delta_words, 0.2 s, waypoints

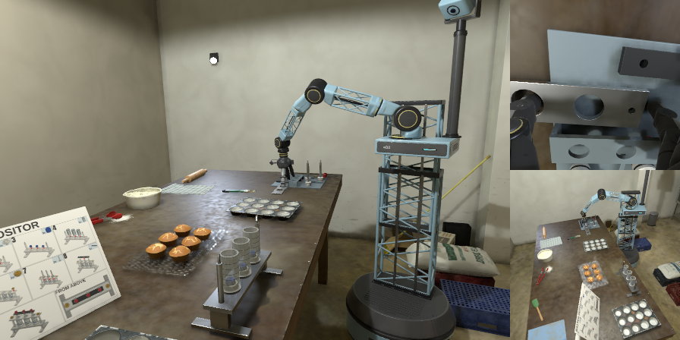R 198 541 2236, 8 100 3, 30 -5 95, 152, tips 0 -90 176, 30 125 157, 0 87 178, -30 122 159. Base. Camera 566, -1 20 98, 100 3 0

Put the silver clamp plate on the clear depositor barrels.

R down 1 tipaway 0 close 10t500507500i500500500m500493500r500502498 B500500500
